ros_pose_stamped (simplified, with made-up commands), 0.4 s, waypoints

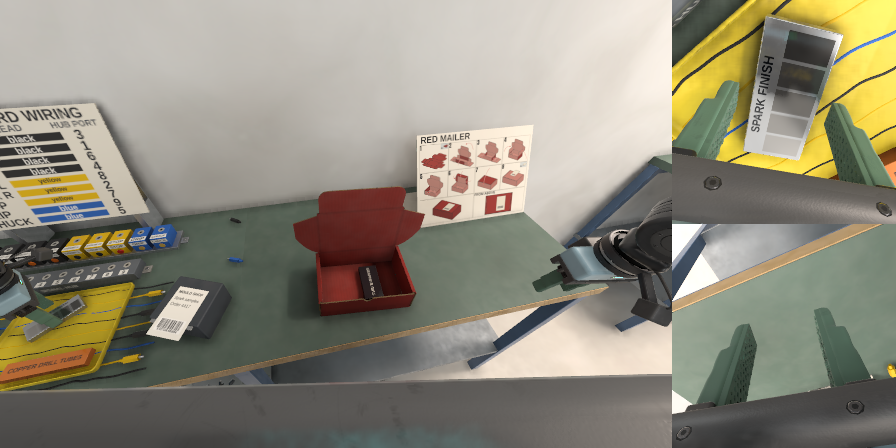R 337 -436 177, 21 1 -98, -1 100 1, 45. L 372 688 33, 0 0 -100, -62 -78 0, 65. Base. Head -1 45. Camera 102 -2 589, 71 -2 -71, -2 -100 0
right_pose: {position: {x: 0.3366, y: -0.4358, z: 0.1767}, orientation: {x: -0.006, y: 0.995, z: 0.004, w: 0.104}}
right_gripper: {position: 0.0445}
left_pose: {position: {x: 0.3720, y: 0.6883, z: 0.0326}, orientation: {x: 0.944, y: -0.330, z: 0.002, w: 0.001}}
left_gripper: {position: 0.0652}
base: {forward: 0.0000, left: 0.0000, turn_left: 0.000}
head: {pan: -0.022, tilt: 0.784}

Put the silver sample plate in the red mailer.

right_pose: {position: {x: 0.3365, y: -0.4357, z: 0.1765}, orientation: {x: -0.006, y: 0.995, z: 0.004, w: 0.104}}
left_pose: {position: {x: 0.3716, y: 0.6878, z: 0.0180}, orientation: {x: 0.944, y: -0.331, z: 0.002, w: 0.000}}
base: {forward: 0.0000, left: 0.0001, turn_left: 0.000}
head: {pan: -0.024, tilt: 0.784}
